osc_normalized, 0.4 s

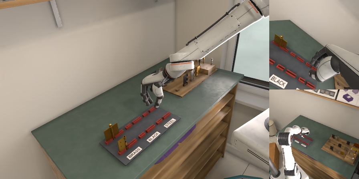R 500 358 120, 7 1 -100, 97 23 7, 23, tips 21 44 177, 34 88 178, 8 89 178, -14 57 94, -31 56 84. Base. Camera -154 782 671, 76 -39 -51, -51 -85 -11

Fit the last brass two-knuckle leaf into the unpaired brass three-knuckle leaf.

[0.217, -0.572, 0.017, 0.012, 0.001, -0.002, 0.66, 0.000, 0.000, 0.000, 0.000, 0.000, 0.000, 0.000, 0.000, 0.000, 0.000, 0.000, 0.000, 0.000, 0.000, 0.000, 0.000, 0.000, 0.000]
